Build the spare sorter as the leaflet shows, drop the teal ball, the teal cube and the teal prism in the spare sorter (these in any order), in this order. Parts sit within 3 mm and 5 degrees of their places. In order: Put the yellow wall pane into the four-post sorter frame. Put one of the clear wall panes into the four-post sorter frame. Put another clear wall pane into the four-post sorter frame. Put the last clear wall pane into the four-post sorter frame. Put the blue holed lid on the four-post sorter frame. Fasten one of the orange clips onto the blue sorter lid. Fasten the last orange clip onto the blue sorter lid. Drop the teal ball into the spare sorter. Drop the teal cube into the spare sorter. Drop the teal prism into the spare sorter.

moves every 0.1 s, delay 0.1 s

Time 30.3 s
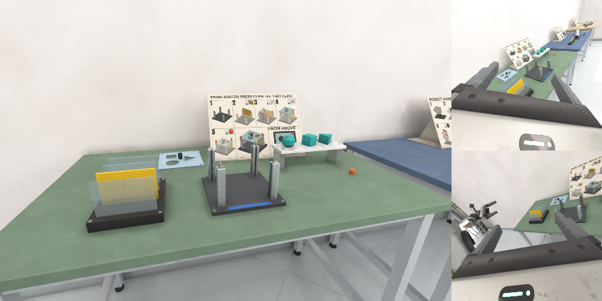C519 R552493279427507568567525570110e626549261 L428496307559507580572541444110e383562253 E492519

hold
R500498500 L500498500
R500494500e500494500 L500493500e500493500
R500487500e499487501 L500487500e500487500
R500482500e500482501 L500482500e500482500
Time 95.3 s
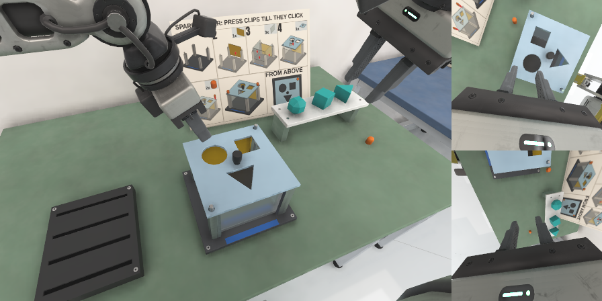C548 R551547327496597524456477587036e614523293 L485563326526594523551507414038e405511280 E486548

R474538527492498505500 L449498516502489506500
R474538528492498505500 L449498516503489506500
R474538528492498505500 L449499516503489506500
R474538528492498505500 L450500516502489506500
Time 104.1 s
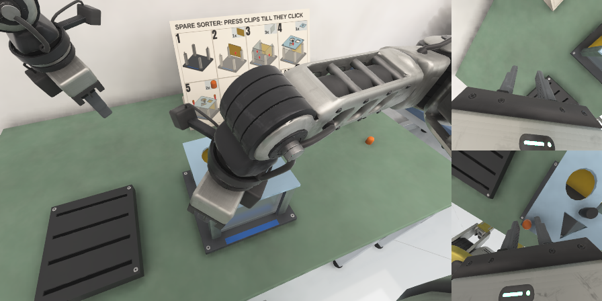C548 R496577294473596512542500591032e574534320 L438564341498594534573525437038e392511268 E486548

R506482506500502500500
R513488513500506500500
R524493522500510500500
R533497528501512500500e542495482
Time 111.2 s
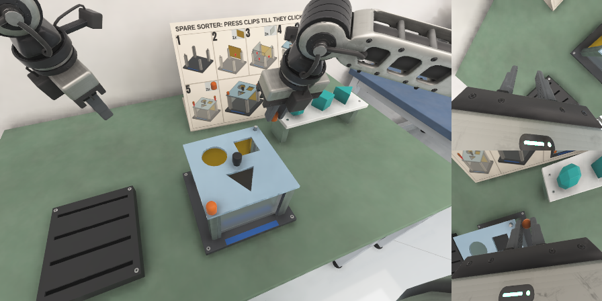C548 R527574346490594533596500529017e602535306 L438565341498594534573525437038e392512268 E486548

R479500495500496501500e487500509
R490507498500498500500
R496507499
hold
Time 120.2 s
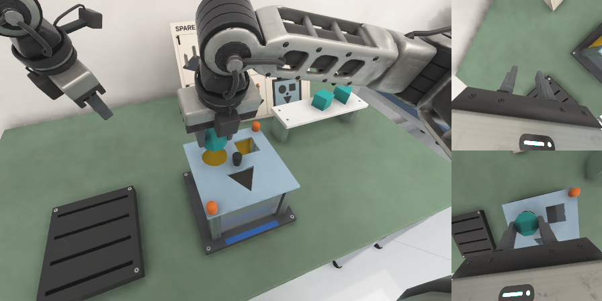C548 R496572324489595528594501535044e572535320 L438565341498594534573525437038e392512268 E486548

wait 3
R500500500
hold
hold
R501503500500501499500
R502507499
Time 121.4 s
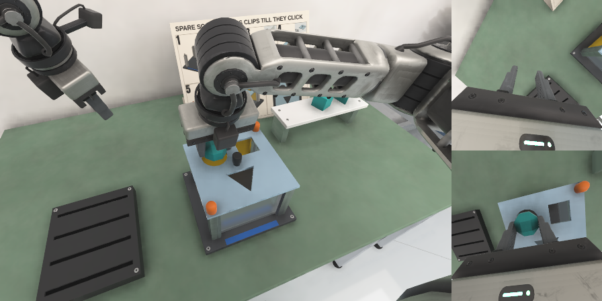C548 R496577324490596528594500534044e572537320 L438565341498594534573525437038e392512268 E486548

R500505500
hold
hold
R500500500500500500514
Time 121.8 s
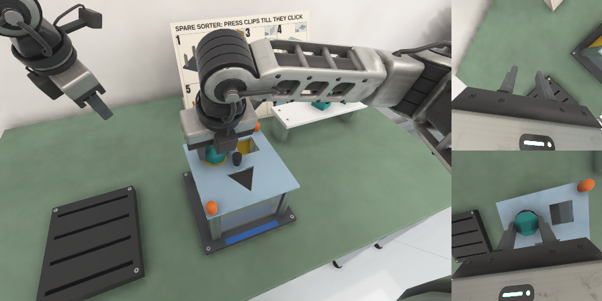C548 R496579324490596528594500534044e572538320 L438565341498594534573525437038e392512268 E486548

R500500500500500500512
hold
hold
hold
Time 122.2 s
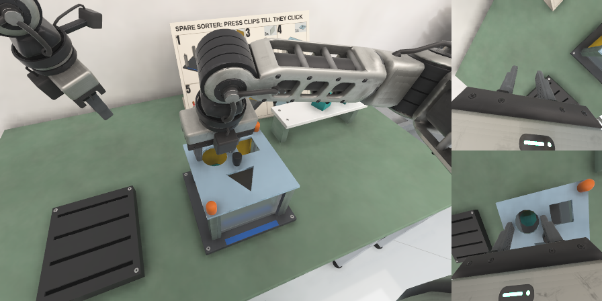C548 R496579324490596528594500534056e572538320 L438565341498594534573525437038e392512268 E486548

hold
hold
hold
hold
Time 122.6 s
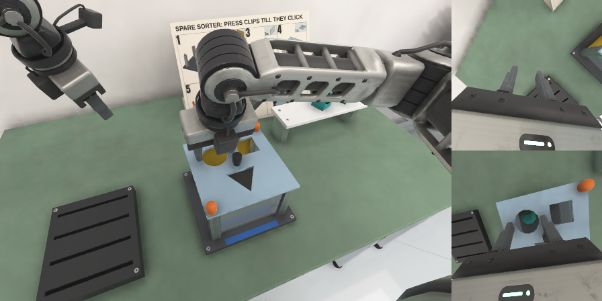C548 R496579324490596528594500534056e572538320 L438565341498594534573525437038e392512268 E486548

R500499500
R500492500
R501485501
R508486506500499500500
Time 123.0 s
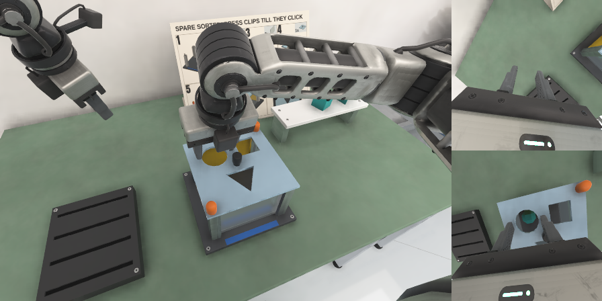C548 R496577324490596528594500534056e572538320 L438565341498594534573525437038e392512268 E486548

R517490513500497500500
R527494521499496500500
R535497526499496500500
R539498529500495500500
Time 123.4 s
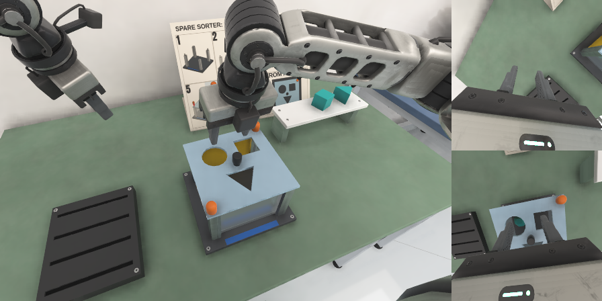C548 R506573331489596527592500538056e580535318 L438565341498594534573525437038e392512268 E486548

R539498530501495500500
R539498530500495499500
R540499530500495499500
R540500530500495500500
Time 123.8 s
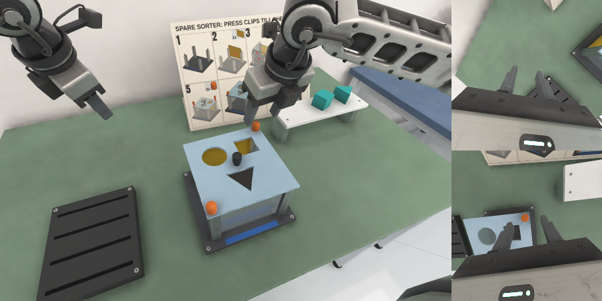C548 R523572344487596525589500546056e596534310 L438565341498594534573525437038e392512268 E486548

R539500530501495500500
R539501530500495500500
R539502531500495500500
R539502531501495500500
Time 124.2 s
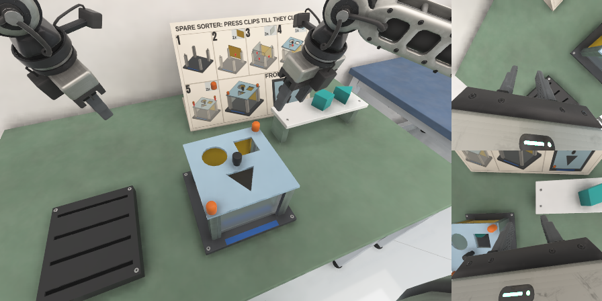C548 R541572358485596524585500552056e605534303 L438565341498594534573525437038e392512268 E486548

R539503530501495499500
R539503530500495499500e504496496
R539503530500495500500
R536503529501495500500
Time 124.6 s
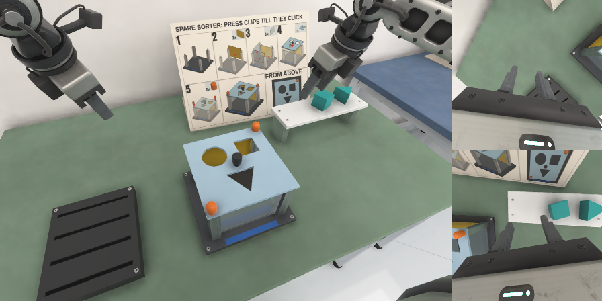C548 R558574371483596523581500559056e608534300 L438565341498594534573525437038e392512268 E486548

R533504526501495500500
R524506520
R515506513500498499500
R507504506
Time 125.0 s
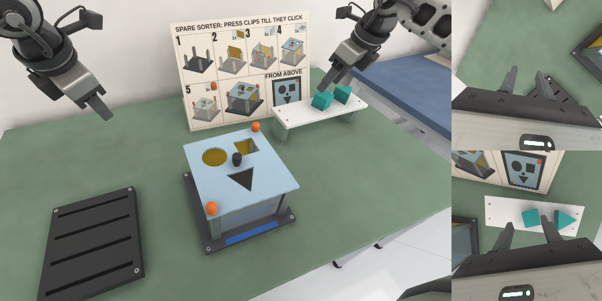C548 R571577382481596522577500564056e606534303 L438566341498594534573525437038e392512268 E486548

hold
hold
hold
hold
R499507501501499500500
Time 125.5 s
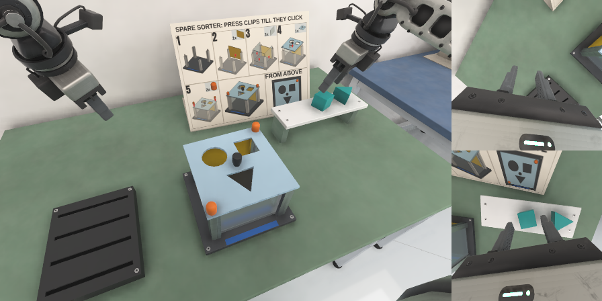C548 R572577382482596522577500564056e606534303 L438566341498594534573525437038e392512268 E486548

R498514501501499501500
R498519501500499501500
R499521501
R499518500
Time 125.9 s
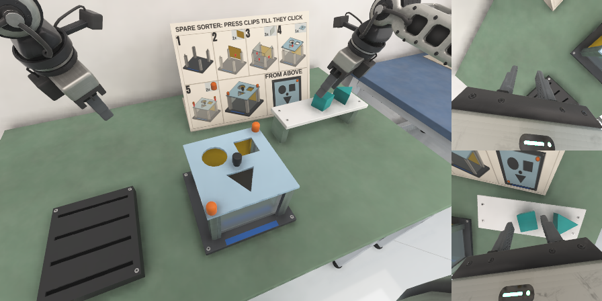C548 R571582383481596522576500565056e606536302 L438566341498594534573525437038e392512268 E486548

R500513500
R500507500
R500502500
hold
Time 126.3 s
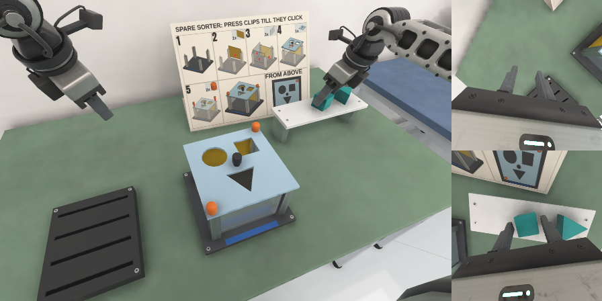C548 R571588383481596522576500565056e605538302 L438566341498594534573525437038e392512268 E486548

hold
hold
R500500500500500500468
hold
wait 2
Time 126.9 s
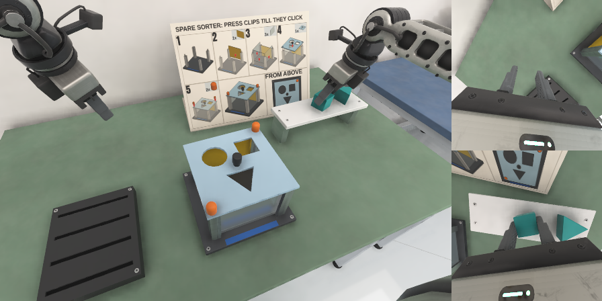C548 R571588383481596522576500565039e605538302 L438566341498594534573525437038e392512268 E486548

R500499500
R500492500
R500483500
R500477500
R500477500
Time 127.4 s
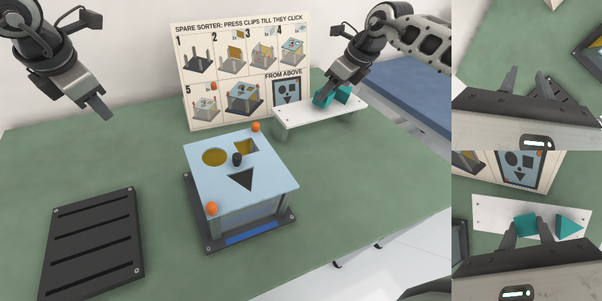C548 R571584383481595522576500565039e605537302 L438566341498594534573525437038e392512268 E486548

R500485500
hold
hold
hold
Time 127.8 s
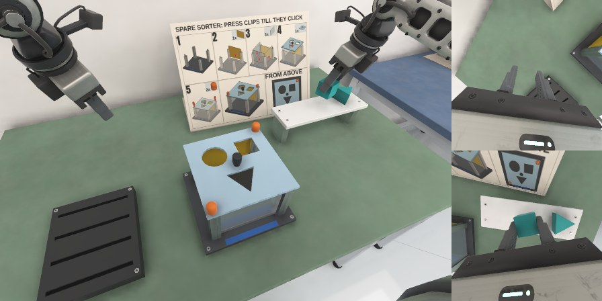C548 R571578383481596522576500565039e605535303 L438566341498594534573525437038e392512268 E486548

hold
R493499494500501500500
R484496486500503500500
R476493478500505500500
R469492472500505500500
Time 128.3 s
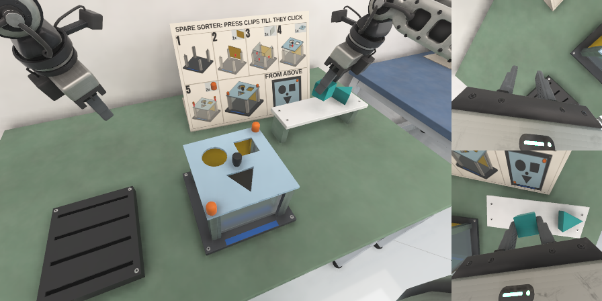C548 R567577379482595523578500563039e607535301 L438566341498594534573525437038e392512268 E486548

R466492469500506500500
R465491468499506500500
R464491468499506501500
R463491468499506501500
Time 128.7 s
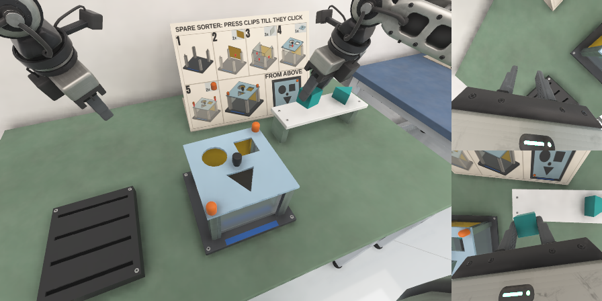C548 R551573365484596525583499556039e609534299 L438566341498594534573525437038e392512268 E486548

R463491468499506500500e493495508
R463491468500506500500
R464492467500506500500
R464493467499506500500
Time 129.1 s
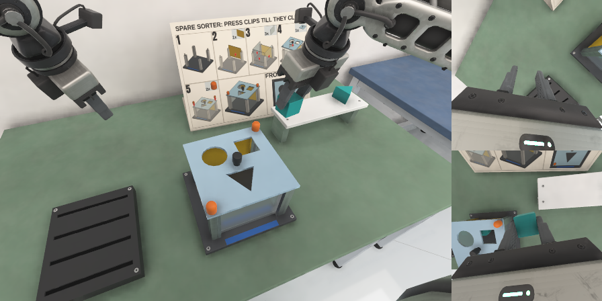C548 R533568348487595527589499546039e604532304 L438565341498594534573525437038e392512268 E486548

R463496468499507500500
R463499469499507500500
R467504474500506501500
R473510479500504501500
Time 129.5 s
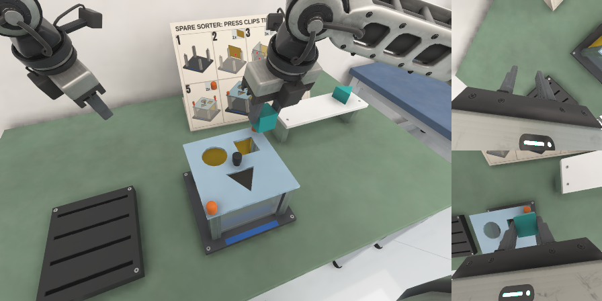C548 R519567336489596527592500538039e596532310 L438565341498594534573525437038e392512268 E486548

R483514487499503500500
R492514494
R497508498
R499503499
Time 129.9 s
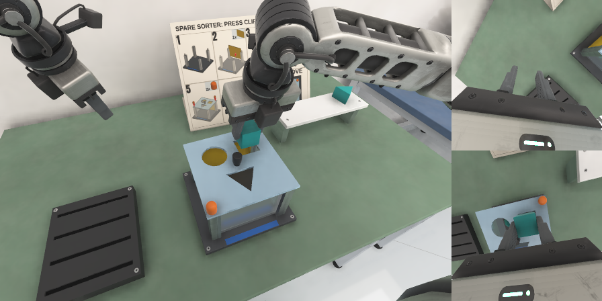C548 R512573331490596527594500535039e589535314 L438565341498594534573525437038e392512268 E486548

hold
hold
hold
R501503500
R502506500
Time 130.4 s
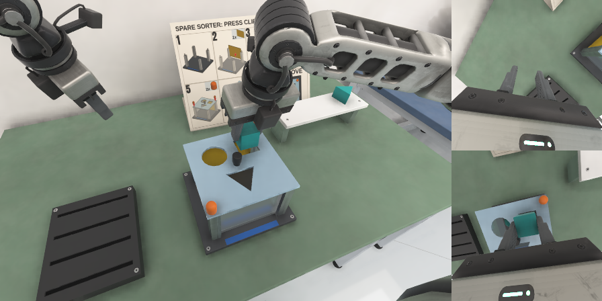C548 R512573331490596527594500535039e589535314 L438565341498594534573525437038e392512268 E486548

R501508500
R500509500
R500510500
R500509500
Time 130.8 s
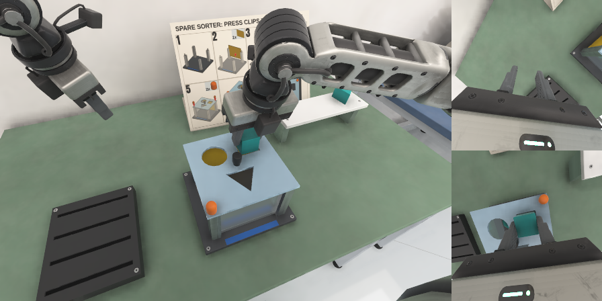C548 R513578331490596527594500535039e590537313 L438565341498594534573525437038e392512268 E486548

R500505500
hold
hold
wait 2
R500500500501500500514
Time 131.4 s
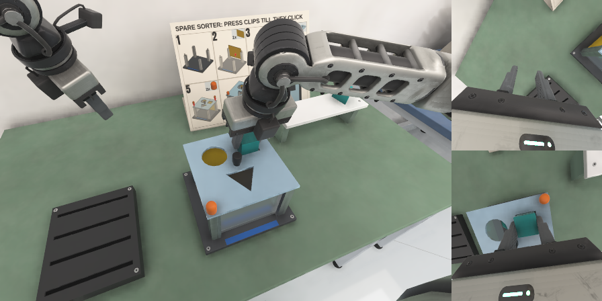C548 R513579331490596527594500535039e590538313 L438565341498594534573525437038e392512268 E486548

R500500500501500500512
R500500500500500500500
hold
hold
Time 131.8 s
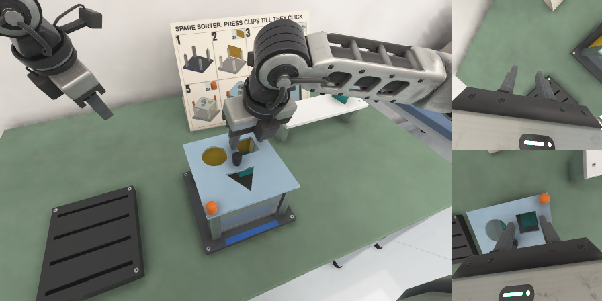C548 R513579331490595528594500535051e590538313 L438565341498594534573525437038e392512268 E486548

hold
hold
hold
R501491500500500500509
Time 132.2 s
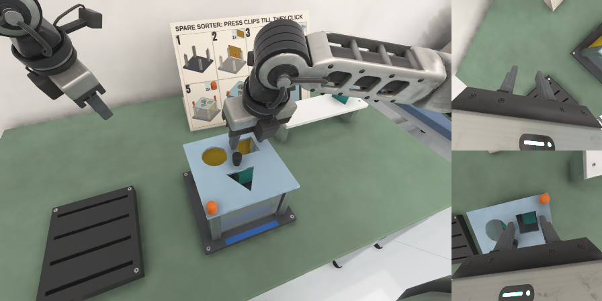C548 R513579331490595528594500535051e590538313 L438565341498594534573525437038e392512268 E486548

R503483502500501500500
R511484509500504500500
R522490517500507500500e516492492
R533495526500510500500e523492487
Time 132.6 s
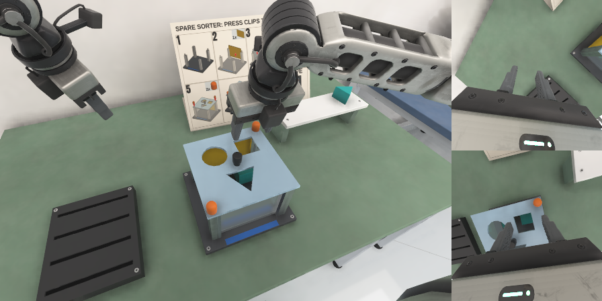C548 R518573335491595528596500529060e593535312 L438565341498594534573525437038e392512268 E486548

R540497532500513500500
R544498534500514500500
R544499534500514500500
R544500534500514500500
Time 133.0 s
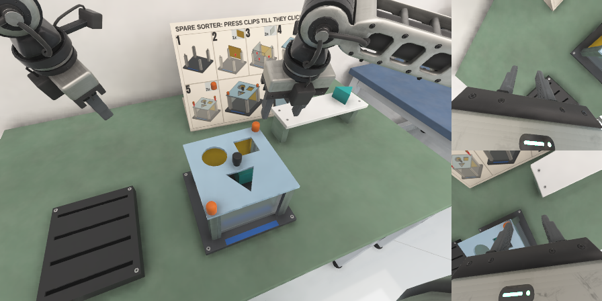C548 R534572348496596529599500512060e601533306 L438565341498594534573525437038e392512268 E486548

R544501535500515500500
R543502535501515500500
R543502535501514500500
R544502535500514499500
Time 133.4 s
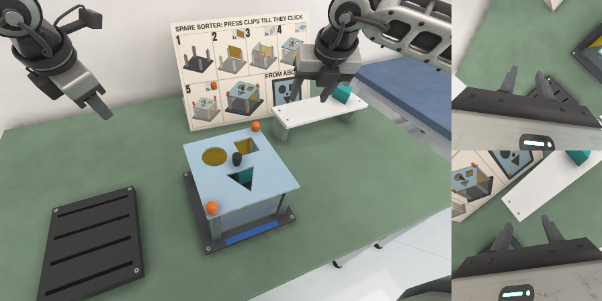C548 R554573364503596529599501489060e606533302 L438565341498594534573525437038e392512268 E486548

R543503535500515499500
R542503535501515500500
R542503534501514500500
R541503533501513500500
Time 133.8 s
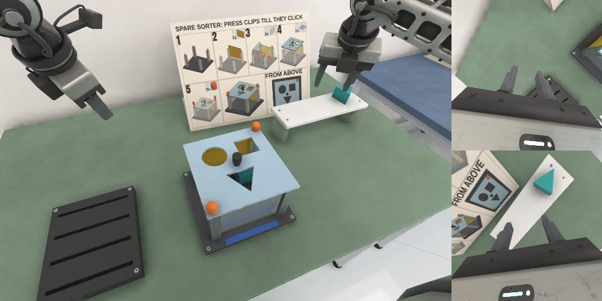C548 R575574381510596527594501465060e605533304 L438565341498594534573525437038e392512268 E486548

R537504531501513499500
R528506524501510499500
R518507515501506500500
R509504507
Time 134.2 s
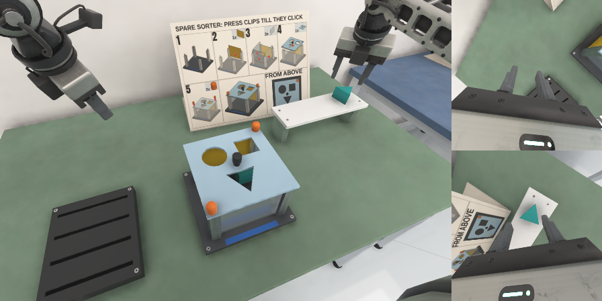C548 R588577391513596526588501452060e600533307 L438565341498594534573525437038e392512268 E486548

R502501502500501499500
R499500501
hold
hold
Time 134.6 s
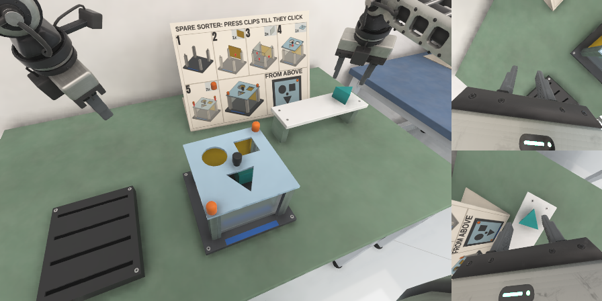C548 R589577392515596526587500450060e599533308 L438565341498594534573525437038e392512268 E486548

hold
R498506500
R497513501500499500500
R498519501
R500521500
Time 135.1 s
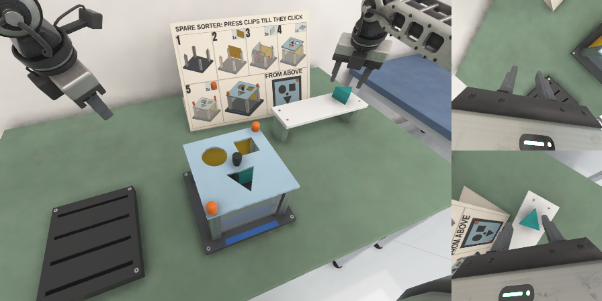C548 R588581392514596526587500451060e599534308 L438565341498594534573525437038e392512268 E486548

R500518500
R500513500
R500507500
hold
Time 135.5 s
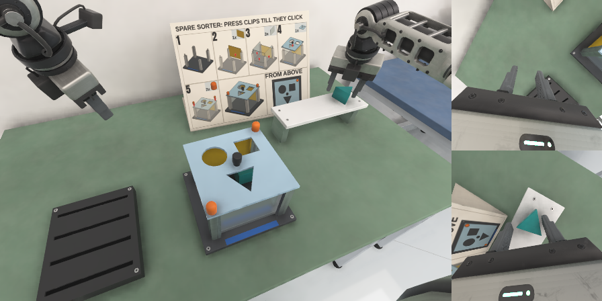C548 R588588392514596526587500451060e598537308 L438565341498594534573525437038e392512268 E486548

hold
R499500500500500500469
hold
hold
hold
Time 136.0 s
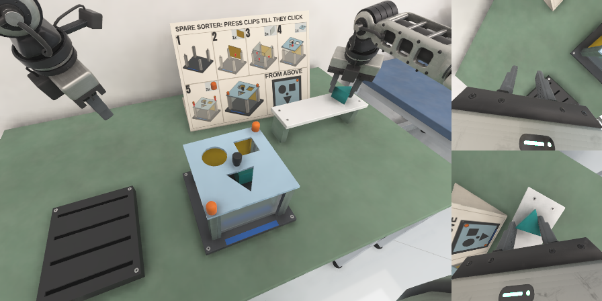C548 R588588392514596526587500451044e598537308 L438565341498594534573525437038e392512268 E486548

R500498500
R500492500
R501484500
R501478500
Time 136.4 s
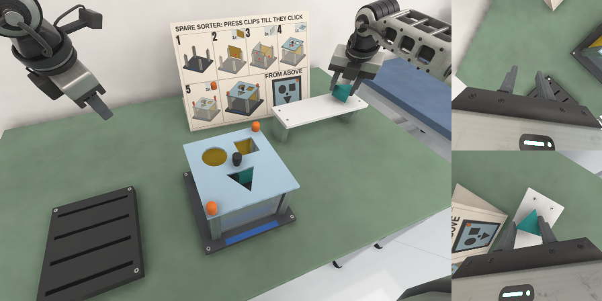C548 R588586392514596526587500451044e598537308 L438565341498594534573525437038e392512268 E486548

R500477500
R500485500
R500495500
hold
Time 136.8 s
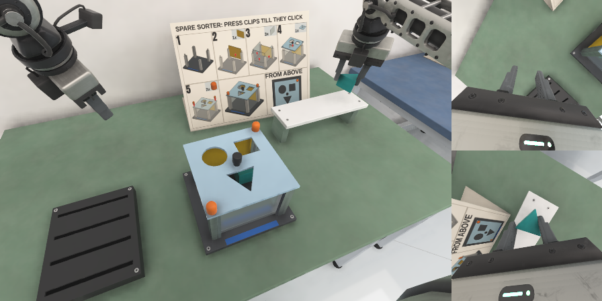C548 R588578392514596526587500451044e599534308 L438565341498594534573525437038e392512268 E486548

R500500500
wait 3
R494499492500499500500e507496496
R486498483500498500500
R478497474500497501500
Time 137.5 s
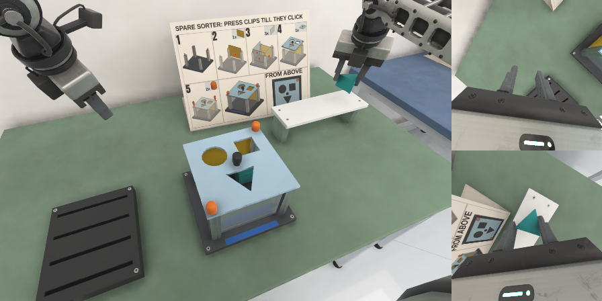C548 R585577388514595526588500452044e601532306 L438565341498594534573525437038e392512268 E486548

R472497468500497501500
R469496463499496500500
R467496461499496500500
R467496461499496500500
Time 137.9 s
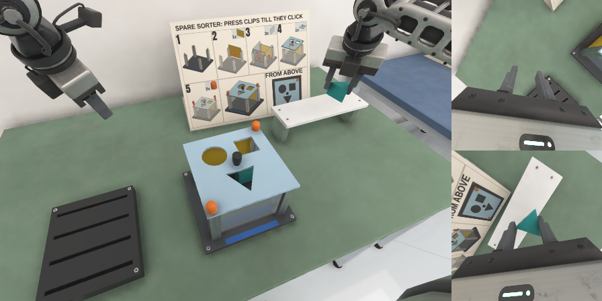C548 R574576375513595527590500457044e607533302 L438565341498594534573525437038e392512268 E486548

R468496461499496500500
R467496462499495501500
R467497462499495501500
R467497461499496500500
